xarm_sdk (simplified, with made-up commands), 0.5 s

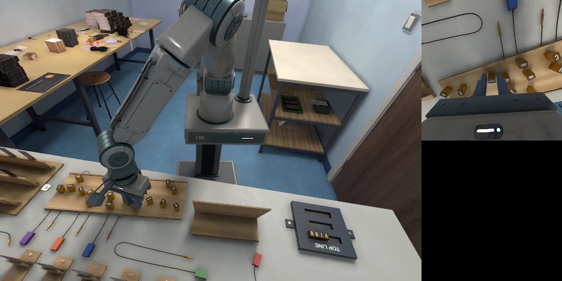R 464 -267 835, 0 -1 -100, -34 -94 0, 21. Base. Camera 793 -91 1381, -74 8 -66, 6 100 6
arm.set_servo_cartesian([463.9, -267.3, 835.1, 179.7, -0.3, -20.1])
arm.set_gripper_position(164)
base.move(0.0, 0.0, 0.0)

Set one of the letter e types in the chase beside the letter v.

arm.set_servo_cartesian([464.1, -267.3, 847.0, 179.7, -0.3, -20.1])
arm.set_gripper_position(2)
